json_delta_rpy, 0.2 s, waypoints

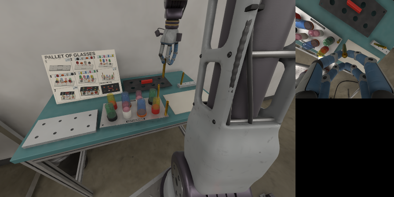R 735 -235 255, 0 -1 -100, 30 -95 1, 7, tips 18 -11 145, 18 12 146, -18 4 146, -18 -5 145. Base. Camera 300 146 467, 66 -39 -64, -51 -86 0

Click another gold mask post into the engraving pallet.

{"arm": {"position": {"x": -5.7, "y": 54.8, "z": -0.6}, "rotation": {"roll": 0.5, "pitch": 0.0, "yaw": -4.4}, "grip": 0.00, "thumb": {"thumb_x": 0.0, "thumb_y": 30.9, "thumb_z": -19.9}, "index": {"index_x": 0.0, "index_y": -42.9, "index_z": -31.5}, "middle": {"middle_x": 0.0, "middle_y": -41.6, "middle_z": -35.1}, "ring": {"ring_x": 0.0, "ring_y": 40.5, "ring_z": -33.9}}}
